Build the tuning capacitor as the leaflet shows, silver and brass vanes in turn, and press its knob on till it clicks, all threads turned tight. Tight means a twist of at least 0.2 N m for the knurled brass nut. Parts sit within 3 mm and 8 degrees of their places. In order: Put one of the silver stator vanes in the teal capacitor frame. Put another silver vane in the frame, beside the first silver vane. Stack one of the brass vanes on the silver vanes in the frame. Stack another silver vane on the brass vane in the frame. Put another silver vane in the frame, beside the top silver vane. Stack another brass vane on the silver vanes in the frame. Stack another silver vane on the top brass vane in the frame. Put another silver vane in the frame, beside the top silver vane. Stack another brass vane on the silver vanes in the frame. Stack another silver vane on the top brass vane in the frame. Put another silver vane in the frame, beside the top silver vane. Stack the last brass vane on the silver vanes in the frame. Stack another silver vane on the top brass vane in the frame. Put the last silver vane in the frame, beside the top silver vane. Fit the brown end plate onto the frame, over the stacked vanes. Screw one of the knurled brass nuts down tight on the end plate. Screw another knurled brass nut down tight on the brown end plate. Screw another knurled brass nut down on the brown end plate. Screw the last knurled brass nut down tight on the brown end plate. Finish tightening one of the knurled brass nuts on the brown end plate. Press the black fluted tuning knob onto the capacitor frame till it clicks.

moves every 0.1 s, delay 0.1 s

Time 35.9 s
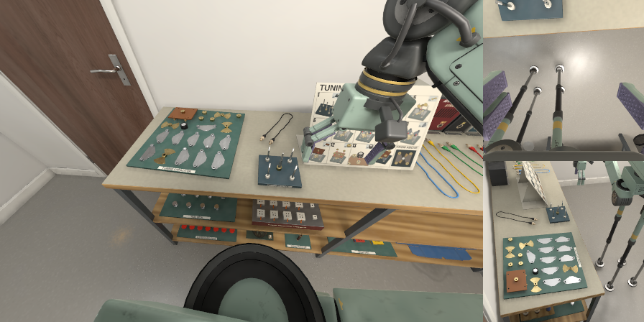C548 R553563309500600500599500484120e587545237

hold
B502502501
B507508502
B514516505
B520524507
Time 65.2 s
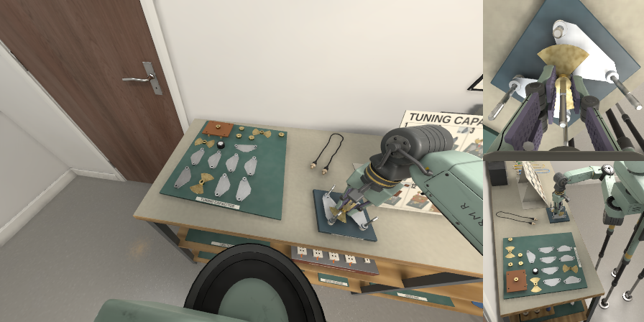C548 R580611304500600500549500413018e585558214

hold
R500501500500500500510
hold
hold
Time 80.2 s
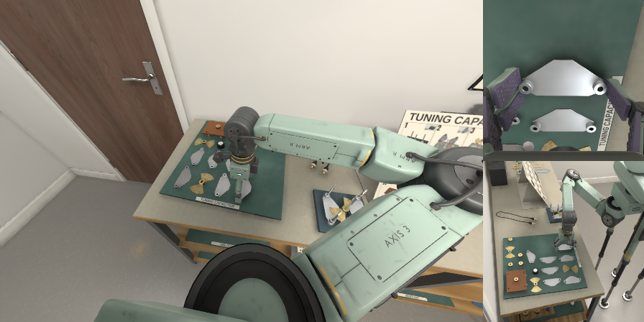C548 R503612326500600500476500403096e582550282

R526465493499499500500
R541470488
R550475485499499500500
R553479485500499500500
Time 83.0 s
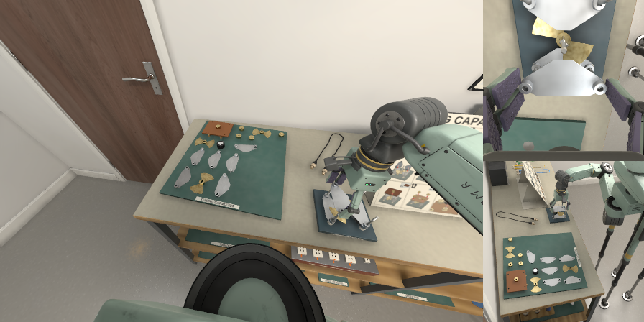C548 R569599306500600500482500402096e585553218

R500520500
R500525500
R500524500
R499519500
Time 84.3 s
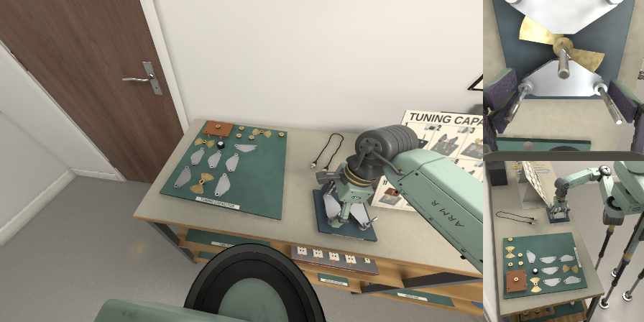C548 R569613306500600500481500402108e587559218

hold
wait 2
R500488500
R500475500
R500465500
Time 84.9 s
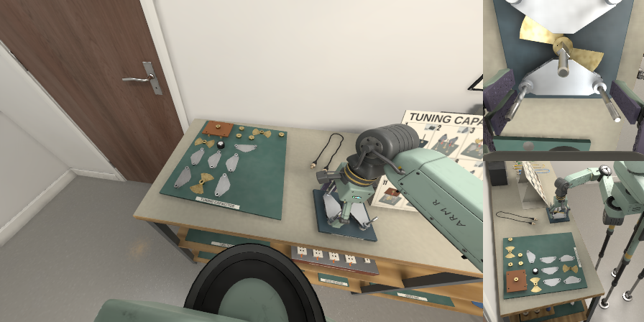C548 R569609306500600500481500402108e586557218

R499459503
R492463518
R485470535500501500500
R479484548
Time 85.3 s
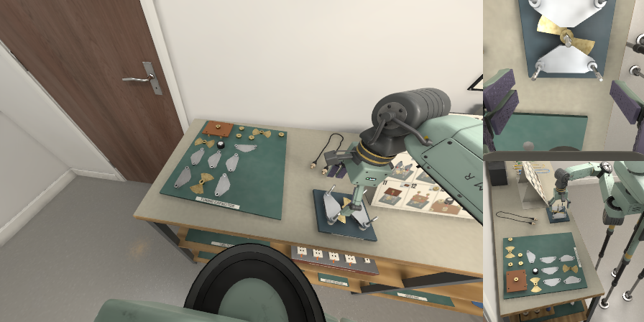C548 R567593311500600500481500402108e586548228

R476495555500501500500
R475501558500501500500
R474503559501502500500e494489562
R475504558e489491560
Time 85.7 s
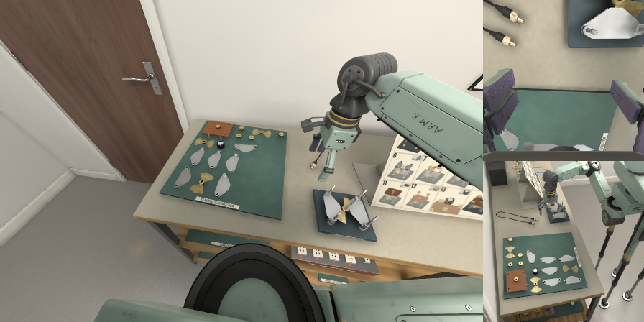C548 R557590335500600499479499402108e586542255

R475504558501501500500
R475505559501501500500
R475505558
R475505558501501500500
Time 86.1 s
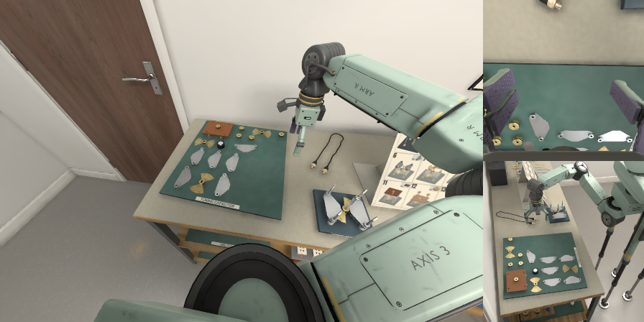C548 R547592360500600499477499403108e579541281

R475506559501502500500
R477506555
R478505551502501499500
R480505547502501499500
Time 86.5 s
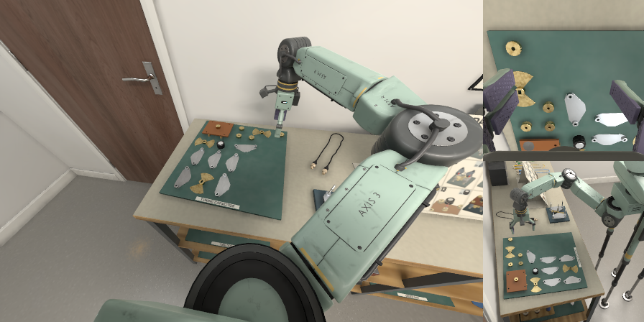C548 R536593385499600498475498403108e565544304

R482506541
R486509535501501500500
R489511528
R493514519
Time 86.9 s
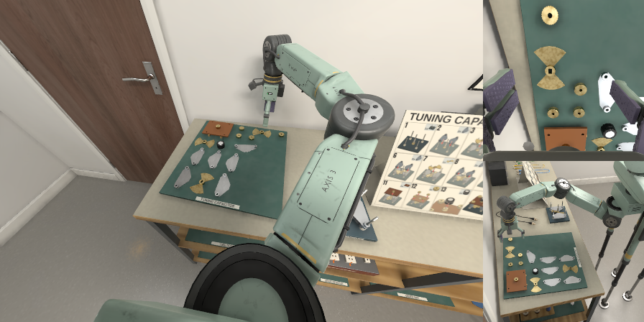C548 R529596402499600499474498403108e552549318

R497515510
R500510503
R501504501
hold
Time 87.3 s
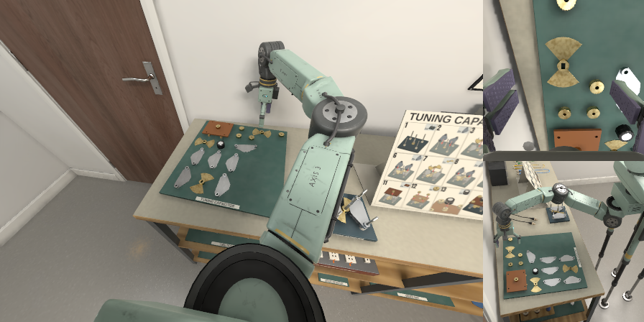C548 R527601406499600499474499403108e551551320

hold
hold
hold
R500505500500501500460
R500510499500501500460
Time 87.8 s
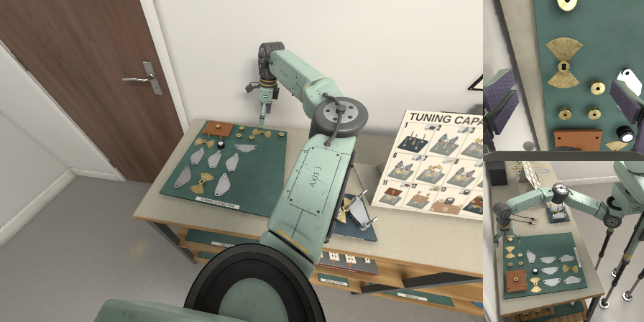C548 R528601406500600500473500404106e551551320

R500514499500500499460
R500515500500500499460
R499515500500500500460
R499515499500500501460
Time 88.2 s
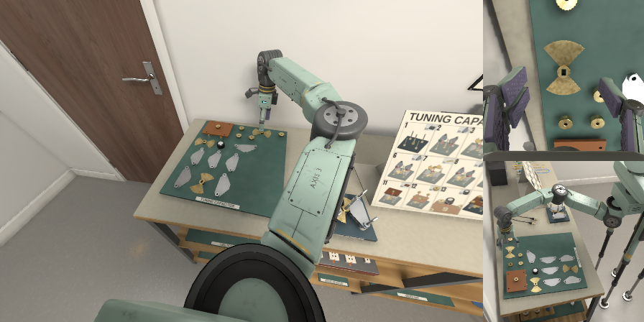C548 R528608406500600500473500404075e552554320

R500515499500500500460
R500513500500500500468
R500511501
R500510500
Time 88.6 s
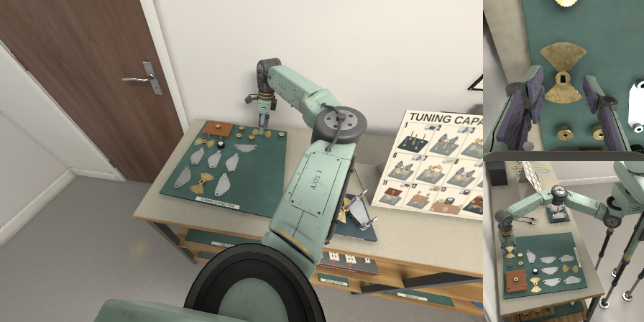C548 R527614406500600499473499404039e554556320

R500508500
R500506500
hold
R500501500
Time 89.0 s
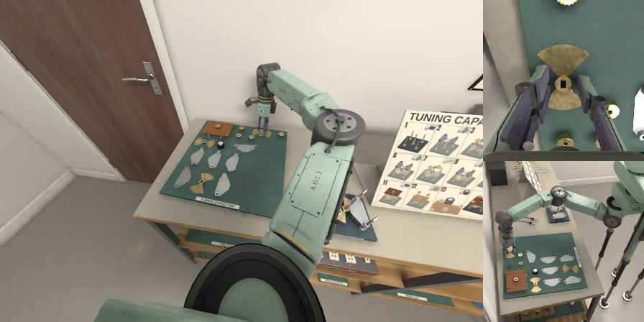C548 R527616406500600500473500404034e554558320

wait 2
R500501500500501500476
hold
R500501500500500500500
hold
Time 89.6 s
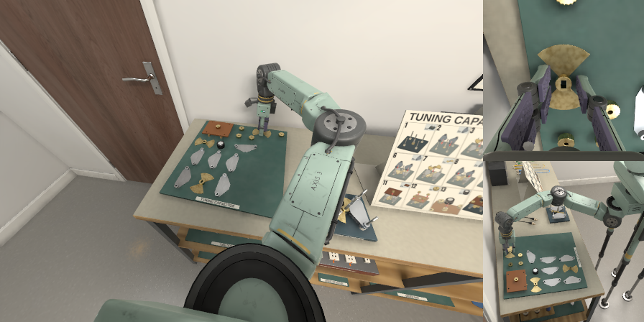C548 R527616406500600500472500404024e554558320

hold
hold
hold
hold
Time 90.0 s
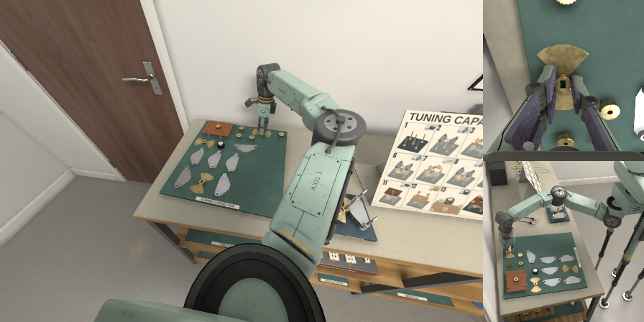C548 R527616406500600500473500404018e554558320

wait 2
R500489500
R501477499
R503467494500497500500
R508465485500494500500
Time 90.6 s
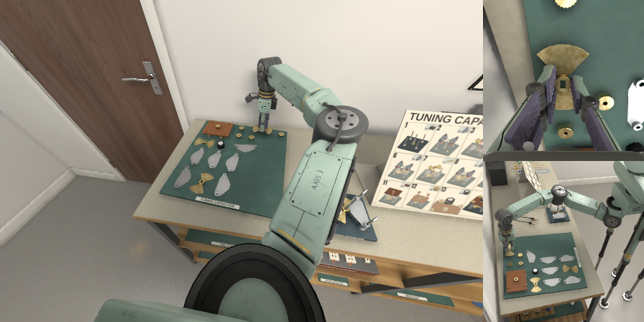C548 R528610405500600500473500404018e554555319

R516470471500492500500
R523477457500490500500
R527484450499489501500
R528486447499488501500
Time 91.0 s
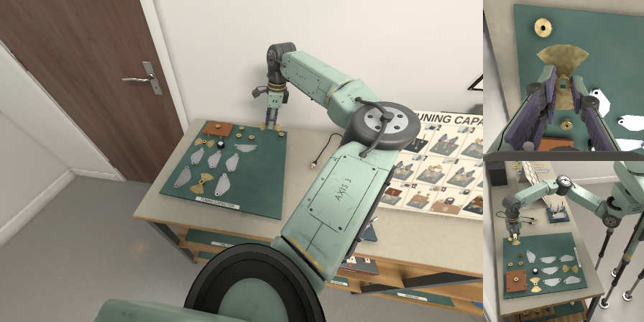C548 R537597388500600501488501401018e567546303

R529488446499488500500
R529487446498488500500
R529487446498488500500
R529488447499488500500
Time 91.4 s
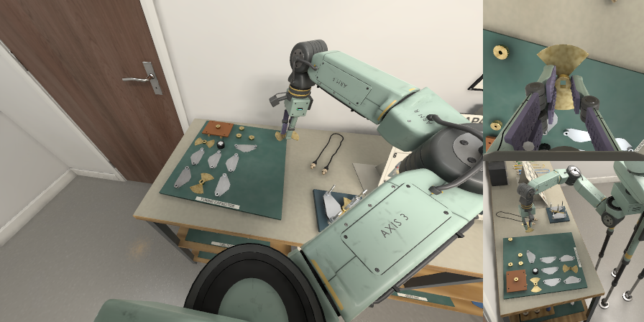C548 R549591365500600501506501400018e580543281

R529488445499488501500
R529488445498488501500
R529490447498488500500e511502446
R529493447499488500500
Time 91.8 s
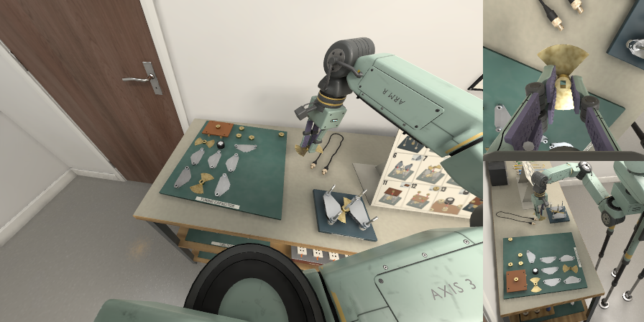C548 R561586341500600501524500403018e587544256

R528496448499489500500
R527498450499489500500
R525499454499490500500e496503451
R523500458499491500500e491496453
